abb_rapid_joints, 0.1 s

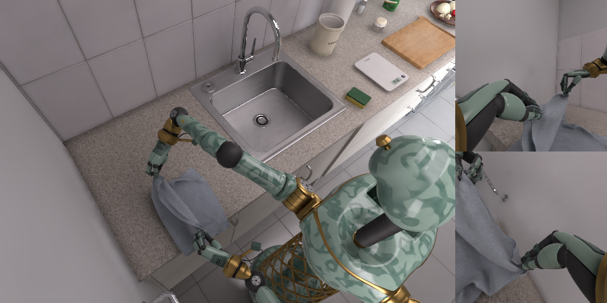R joints 130 46 -74 50 -88 95 67, 359 -520 1045, 33 6 -94, 87 37 33, 0, tips 12 35 106, 19 42 106, 3 40 106. L joints 71 -9 89 82 -16 22 -43, 344 -284 1023, -15 -90 -41, -79 36 -49, 0, tips 12 -34 106, 17 -44 106, 3 -42 106. Torso joints 684. Camera 453 -81 1867, -35 -39 -85, -80 60 5
T_ROB_R: MoveAbsJ [130.4,45.6,-73.6,49.9,-87.7,94.6,67.0], vmax, fine, tool0;
T_ROB_R: g_MoveTo 0.0;
T_ROB_R: Set_thumb [12.3,34.6,105.8];
T_ROB_R: Set_index [19.1,42.4,105.6];
T_ROB_R: Set_middle [3.3,40.4,105.5];
T_ROB_L: MoveAbsJ [70.6,-8.9,89.4,82.2,-16.0,22.0,-42.8], vmax, fine, tool0;
T_ROB_L: g_MoveTo 0.0;
T_ROB_L: Set_thumb [11.7,-33.8,105.7];
T_ROB_L: Set_index [17.2,-43.6,105.8];
T_ROB_L: Set_middle [3.2,-42.1,106.0];
Set_torso [684.1];

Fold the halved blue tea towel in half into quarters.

T_ROB_R: MoveAbsJ [129.0,47.2,-73.8,48.8,-89.2,96.7,63.0], vmax, fine, tool0;
T_ROB_R: g_MoveTo 0.4;
T_ROB_R: Set_thumb [14.2,52.2,100.2];
T_ROB_R: Set_index [16.6,32.1,101.9];
T_ROB_R: Set_middle [4.0,36.1,103.5];
T_ROB_L: MoveAbsJ [68.1,-8.4,88.6,83.9,-20.6,21.5,-48.7], vmax, fine, tool0;
T_ROB_L: Set_thumb [13.6,-49.5,99.8];
T_ROB_L: Set_index [17.0,-33.5,102.2];
T_ROB_L: Set_middle [3.9,-37.3,103.9];
